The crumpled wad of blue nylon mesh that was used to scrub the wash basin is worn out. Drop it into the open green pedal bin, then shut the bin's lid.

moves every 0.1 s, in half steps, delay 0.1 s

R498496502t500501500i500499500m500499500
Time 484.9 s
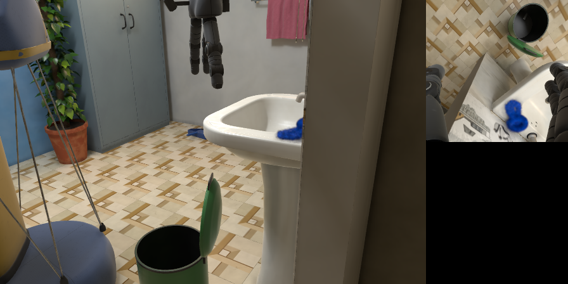C520 R493527435500600501478499598152t500408677i515590678m485590678e423387370

R497494495t500509500i500491500m500491500
R496490485t500512500i500488500m500488500
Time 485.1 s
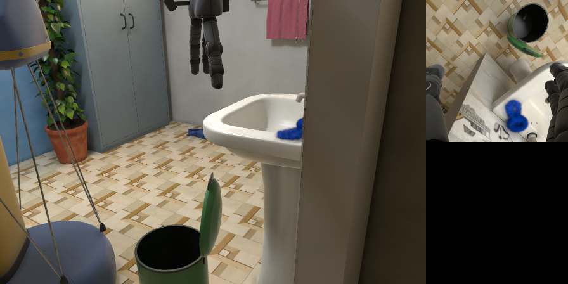C520 R493527435500600501478499598152t500409677i515589678m485589678e423387370

R494490485t500511500i500489500m500489500
R495494493t500509499i500490499m500490499
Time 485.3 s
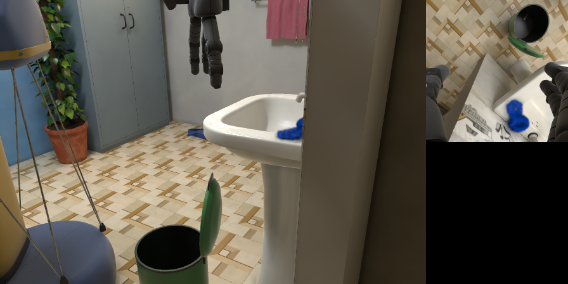C520 R493526432500600501478499598139t500418677i515580679m485580679e422387369

R498498500t500507500i500489500m500489500
Rt500506500i500489500m500489500
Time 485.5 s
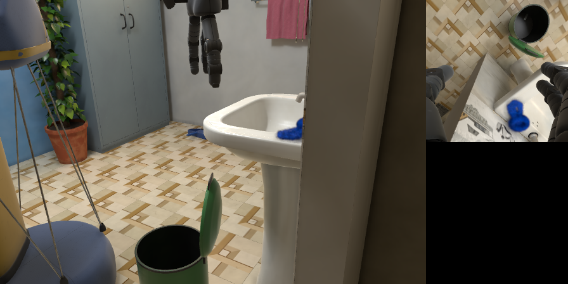C520 R493526432500600501478499598128t500423677i515574678m485574678e421387368

Rt500506500i500489500m500489500
Rt500507500i500489500m500489500
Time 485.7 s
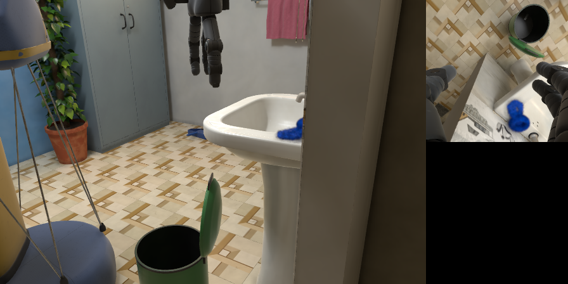C520 R493526432500600501478499598118t500427677i515567678m485567678e421387368

R496496501t500507500i500489500m500489500
R494494501t500508500i500489500m500489500
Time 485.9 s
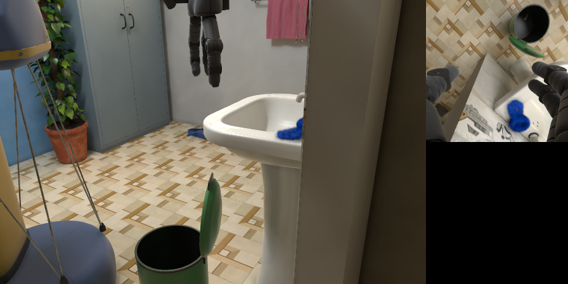C520 R493526432500600501478499598107t500431677i515561678m485561678e421387368

Rt500508500i500489500m500489500
Rt500509500i500488500m500488500
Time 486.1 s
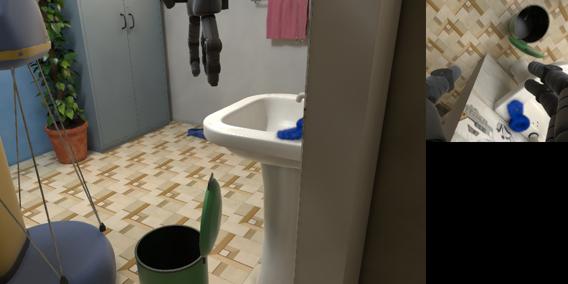C520 R493526432500600501478499598096t500436677i515554678m485554678e421387368

R498496502t500509500i500488500m500488500
Rt500509500i500488500m500488500
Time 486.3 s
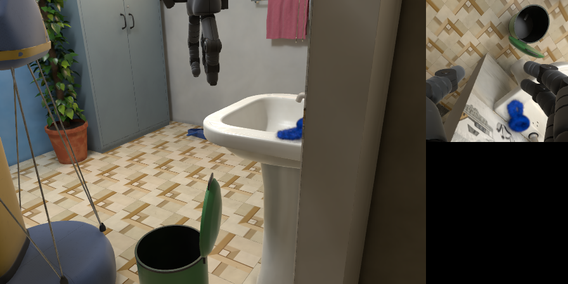C520 R493526432500600501478499598084t500441677i515547678m485547678e421387368

Rt500509500i500490500m500490500
Rt500511500i500495500m500495500
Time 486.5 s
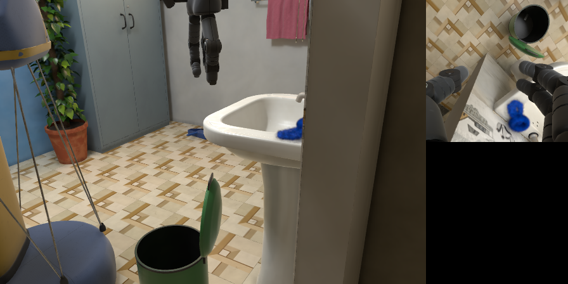C520 R493526432500600501478499598072t500446677i515541678m485541678e421387368

Rt500511500i500496500m500496500
Rt500512500
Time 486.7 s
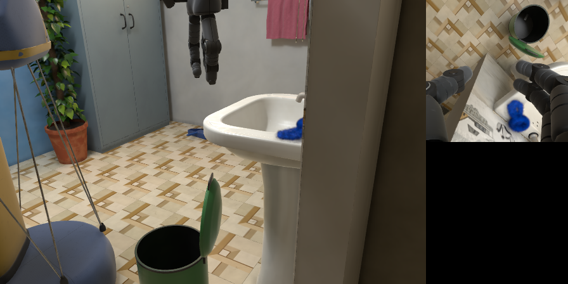C520 R493526432500600501478499598062t500453677i515537678m485537678e421387368

Rt500503499i500496499m500496499
Rt500502500i500499500m500499500
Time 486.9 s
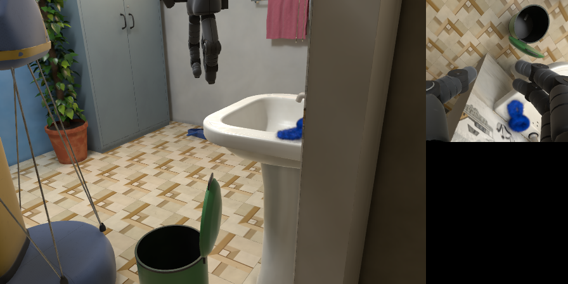C520 R493526432500600501478499598054t500459677i515536678m485536678e421387368

Rt500503500
Rt500504500i500501500m500501500
R498496500
R497494495
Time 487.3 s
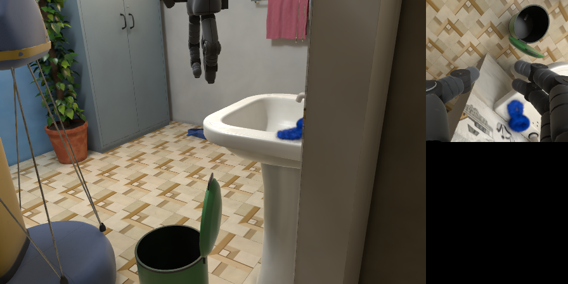C520 R493526432500600501478499598050t500462677i515535678m485535678e421387368

R497494495500502498500
R497494493
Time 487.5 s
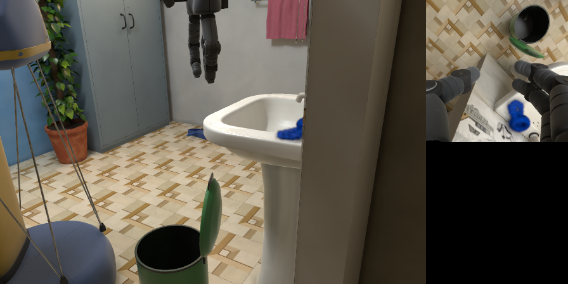C520 R493525431500600501479499598050t500463677i515535678m485535678e420387368

R497492491
R497492491498500498500
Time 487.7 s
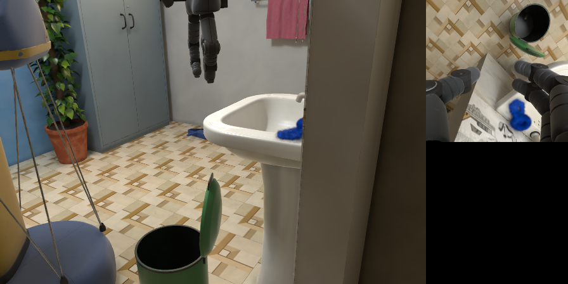C520 R493525430501600501479499598050t500463677i515535678m485535678e419388366

R495492491e493500495
R494492489500502498500e489500492
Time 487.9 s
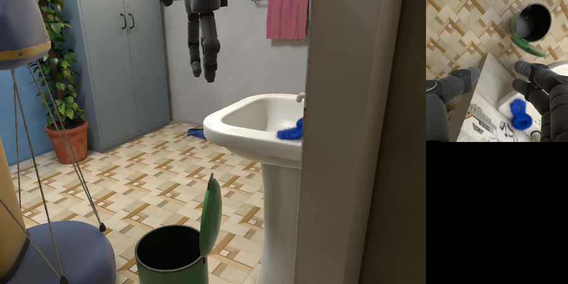C520 R493525429502600500479500598050t500463677i515535678m485535678e418388366

R496492487500502498500
R494492485500502498500
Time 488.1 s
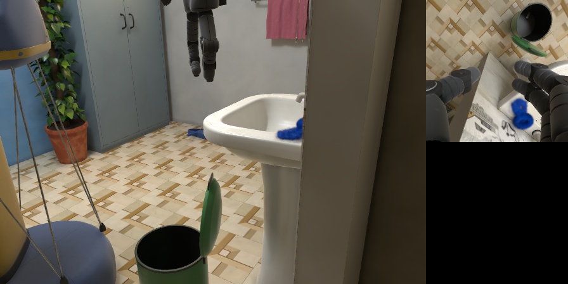C520 R492524427502600501480500598050t500463677i515535678m485535678e417387365

R494492485500502498500
R494490485498502498500e484504487
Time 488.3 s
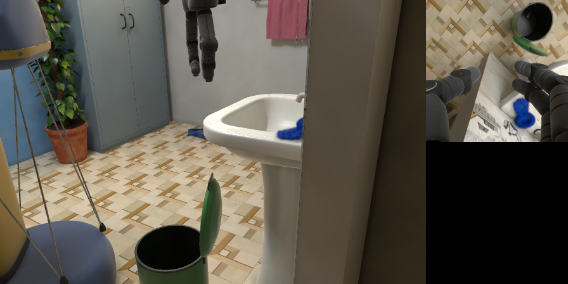C520 R492524425503600501481499598050t500463677i515535678m485535678e415388363

R493490483498502498500e484500489
R493492483499502496500e480504486
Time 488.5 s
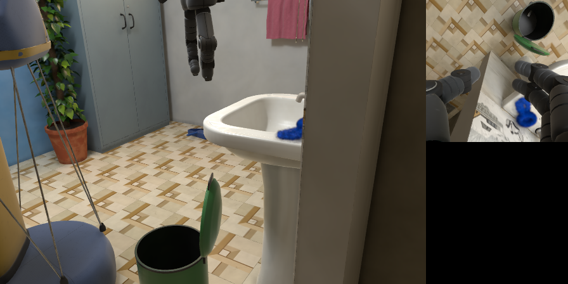C520 R492523424504600501481500598050t500463677i515535678m485535678e413388362

R495490481501502496500e478508484
R493492481500502498500e479510482
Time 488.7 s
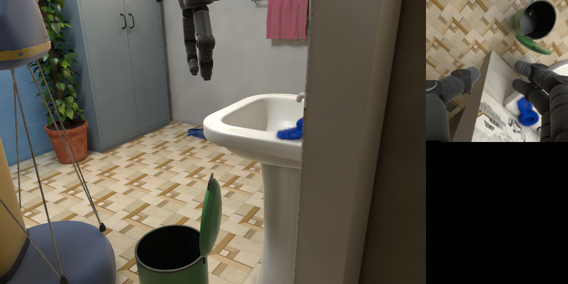C520 R491522421506600501482500598050t500463677i515535678m485535678e410388361

R491492480500502498500e481510483
R491492480501502496500e477510482
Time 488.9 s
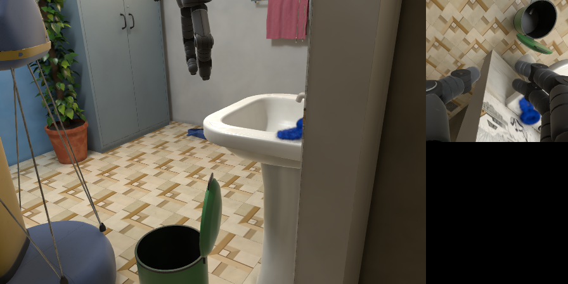C520 R491522419506600501483500599050t500463677i515535678m485535678e408389359

R491492480501504496500
R489494480
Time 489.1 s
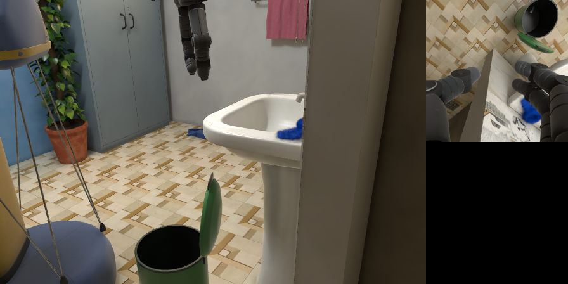C520 R490521417508600502484499599050t500463677i515535678m485535678e405389357

R489494482499502496500e478512484
R489496482501502496500e475514482
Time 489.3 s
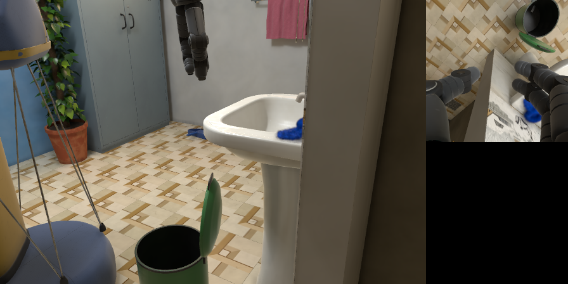C520 R489521414509600502485499599050t500463677i515535678m485535678e402391355

R489496484501502496500e473518479
R489496484501502496500e475520482
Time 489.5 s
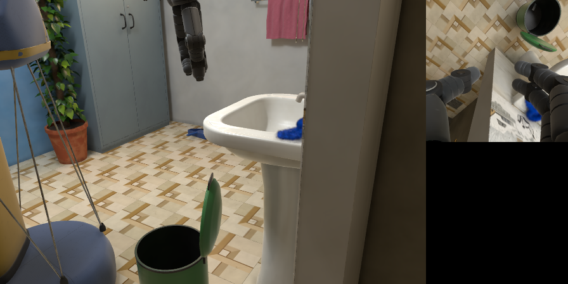C520 R488521412510599502486499599050t500463677i515535678m485535678e399392352

R489498484e475520480
R490498486503502496500e473522479
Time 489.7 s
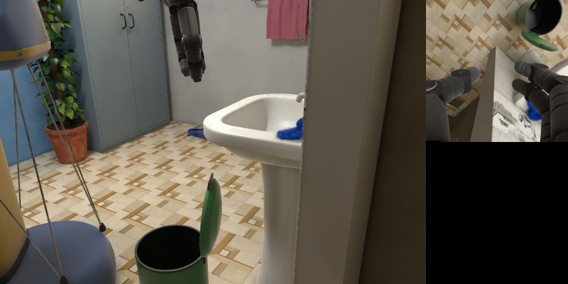C520 R487521410512599503486499599050t500463677i515535678m485535678e396393350

R490500486503502496500e473524479
R488500488501502496500
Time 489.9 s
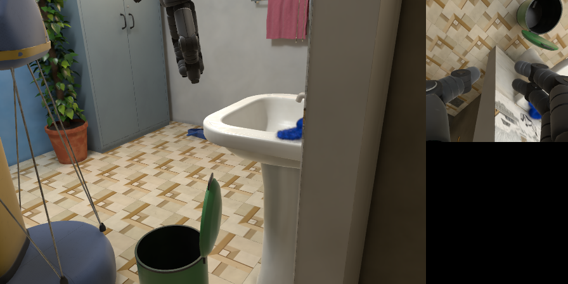C520 R486521409513599504487498599050t500463677i515535678m485535678e393395348

R488502490503502496500
R489502494503500496500
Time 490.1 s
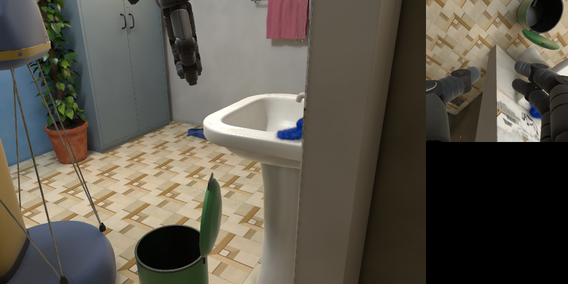C520 R485522407514599504488497599050t500463677i515535678m485535678e390398346

R489504494503500496500
R489504496
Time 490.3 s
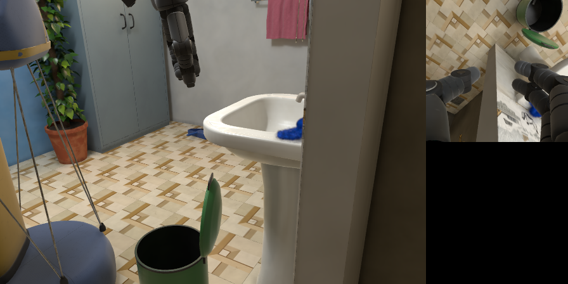C520 R484522406516599506487496599050t500463677i515535678m485535678e387401344

R488506500503500496500
R489508502503500496500e481540483
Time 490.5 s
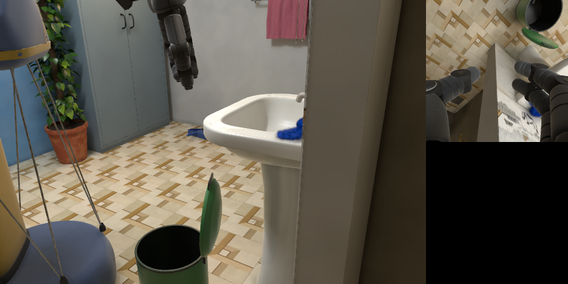C520 R483523406517598507488495599050t500463677i515535678m485535678e385403342

R491508503503498496500e483544483
R493508505503498496500e486544485
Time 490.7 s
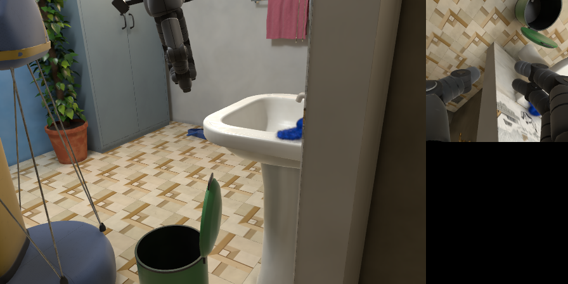C520 R483524406518598508487494599050t500463677i515535678m485535678e382407341

R494508509505498497500e484542485
R494510513505498497500e488542488
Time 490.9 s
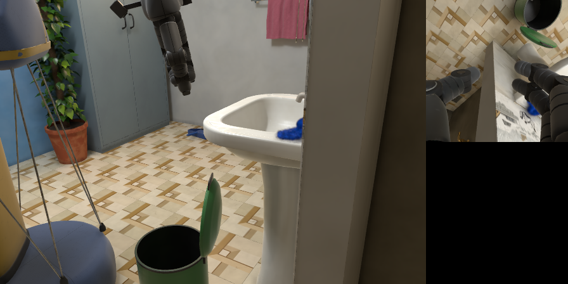C520 R482526407519598510486493599050t500463677i515535678m485535678e380411339

R493508515503498496500e488540488
R495508519503498496500e493540491
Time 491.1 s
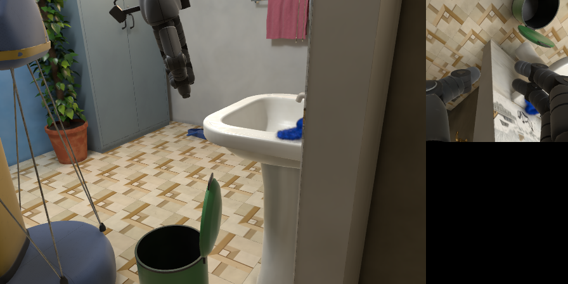C520 R482527408520597512485491599050t500463677i515535678m485535678e379416338

R496508522505496497500e493544491
R498510522505496497500e493544491
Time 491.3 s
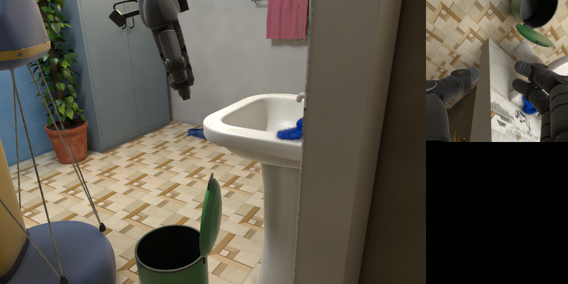C520 R481528410521597513484490598050t500463677i515535678m485535678e378420337

R500510524503496496500e499538494
R499510528503494496500e503536496
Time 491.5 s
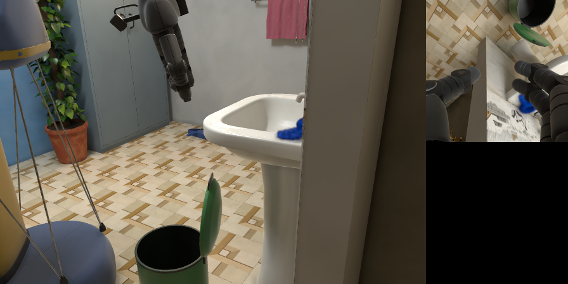C520 R481530413523596515482489598050t500463677i515535678m485535678e377425336

R501508531505494497500e501536496
R503506533505494495500e502536498
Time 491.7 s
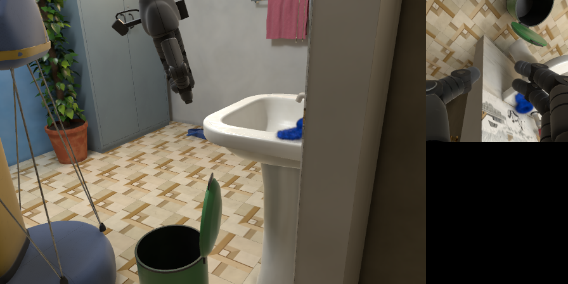C520 R482531416523596517480488597050t500463677i515535678m485535678e378430335

R502506535503494494500e504532499
R504504537503492494500e510532502
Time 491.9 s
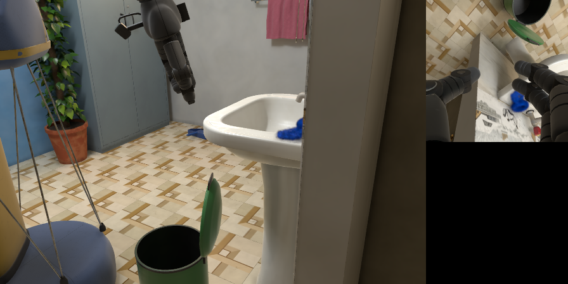C520 R482532419525595519477486596050t500463677i515535678m485535678e378435335

R505504539503492496500
R505502539503492496500
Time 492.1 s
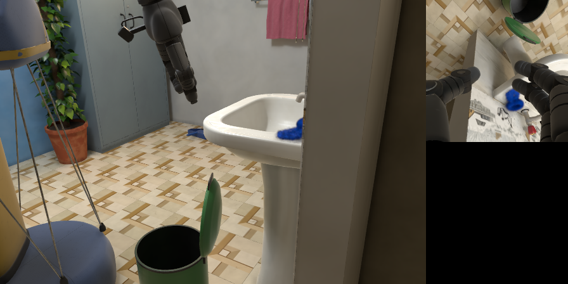C520 R483533424526594521474486595050t500463677i515535678m485535678e380439335

R505502543503492494500
R507498544503492494500
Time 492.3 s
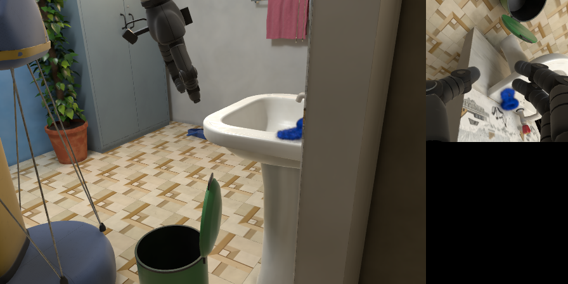C520 R484533428526594523471485594050t500463677i515535678m485535678e382443335

R506498546503492494500e519526505
R506498546503490494500e519520505
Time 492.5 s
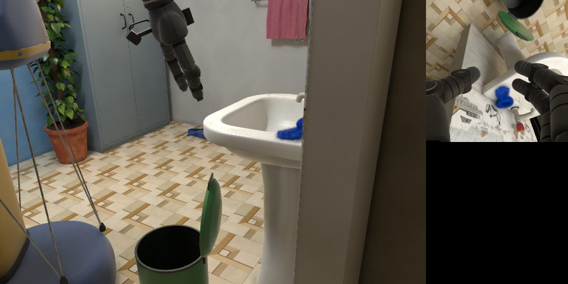C520 R485534433528593525467485593050t500463677i515535678m485535678e384447336

R506496548503490494500e519520507
R508494548501490494500e525516508
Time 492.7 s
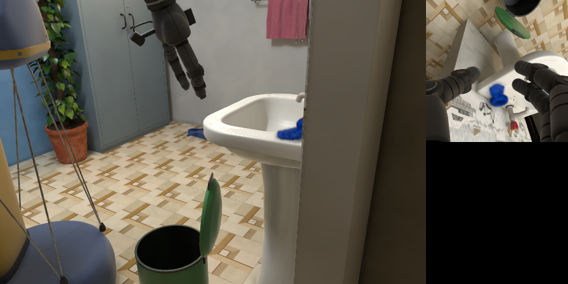C520 R486534438528592526464485592050t500463677i515535678m485535678e386450337

R508494548501490494500
R509490552501488494500
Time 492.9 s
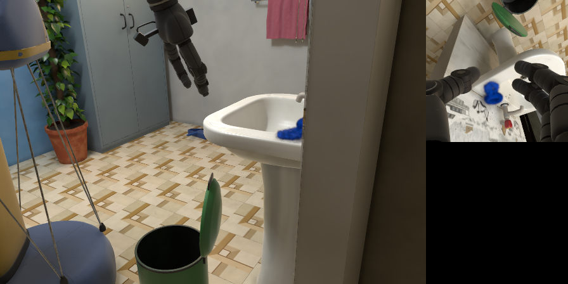C520 R487533442529591528460485591050t500463677i515535678m485535678e389453338

R506490550501488494500e526518513
R506490546501490494500e523508510
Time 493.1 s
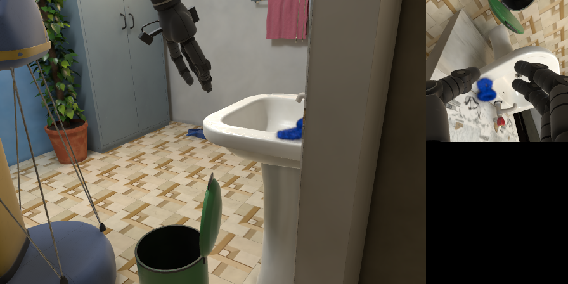C520 R488532448530591530455486588050t500463677i515535678m485535678e393455340

R506488548499490494500e527508511
R506486548499490494500e528510513
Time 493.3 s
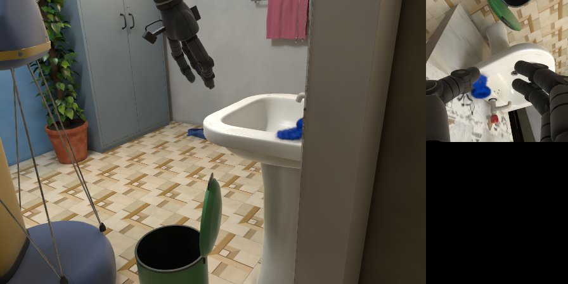C520 R489531453531590531452487587050t500463677i515535678m485535678e396457341

R506486546499488494500e526508513
R504486545499488494500e526502513
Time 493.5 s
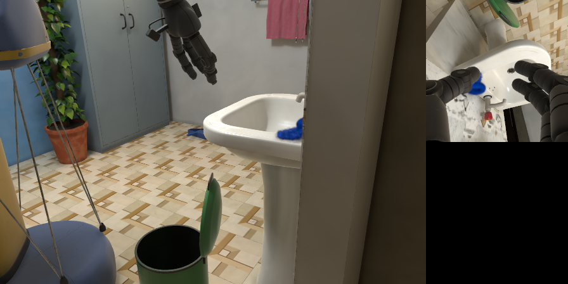C520 R490530458532589532448488585050t500463677i515535678m485535678e400458343

R504484545499490494500e526502513
R507484544499490492500e522504512
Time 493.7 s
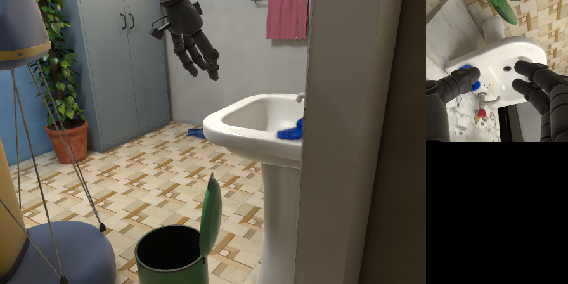C520 R491529463532589533444490582050t500463677i515535678m485535678e404459345

R505484541499490494500e524500512
R503482541497490493500e526498513
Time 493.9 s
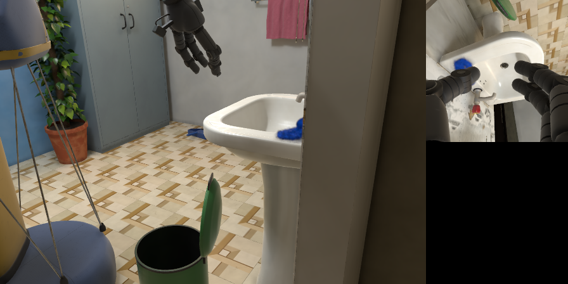C520 R492527468533588533441492580050t500463677i515535678m485535678e408460347

R503480539497490493500e524496512
R503482539497490493500e524492512
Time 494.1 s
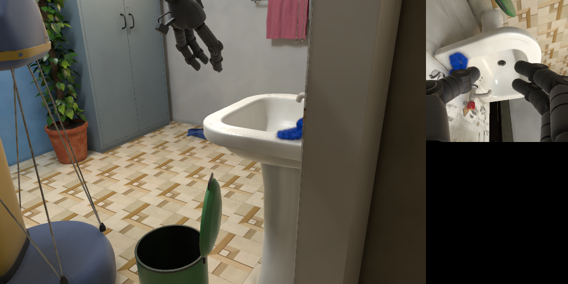C520 R493525472534588534437495578050t500463677i515535678m485535678e411460349

R502482537497490493500e522494512
R502480535497490493500e520496512
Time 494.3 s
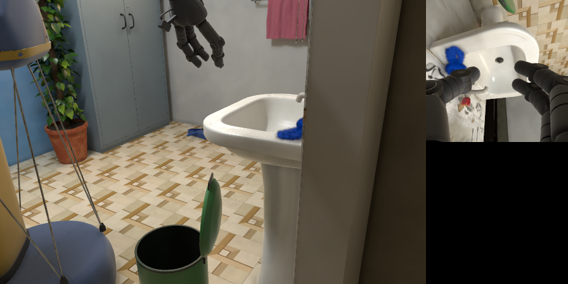C520 R493524476535587534434497575050t500463677i515535678m485535678e415459351

R503482533497490493500e520494514
R503482533497492493500e520488512
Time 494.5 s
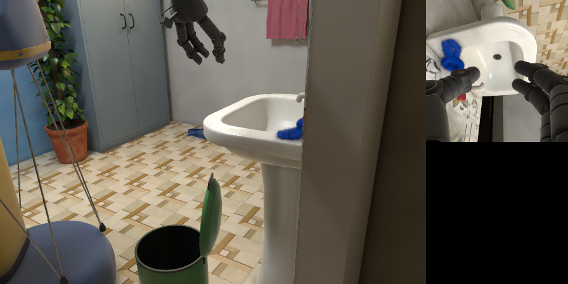C520 R494522480536587535431500573050t500463677i515535678m485535678e418458353

R501482531497492493500e518490511
R501482529497492493500e516490511
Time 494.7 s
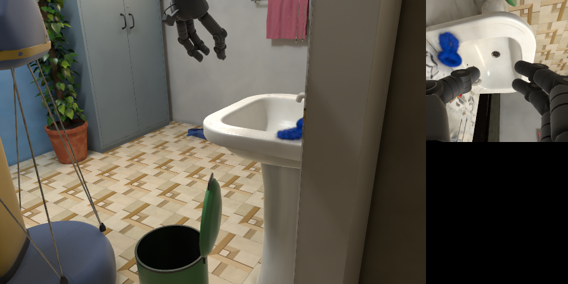C520 R495520483537586535429502570050t500463677i515535678m485535678e421457354

R500482526497492493500e514488511
R500482526495492493500e518490513
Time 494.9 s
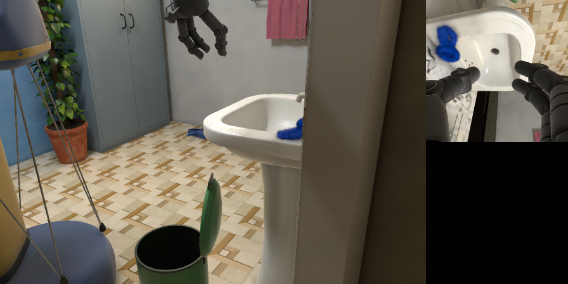C520 R495519486538586535427505568050t500463677i515535678m485535678e424456356

R500482526495492495500e518492511
R500484524497492495500e513488508
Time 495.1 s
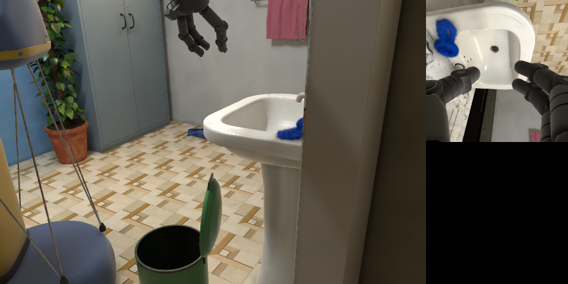C520 R495517489539585534425508566050t500463677i515535678m485535678e427455358

R500484522497494493500e511488508
R499484520497494493500e510492510
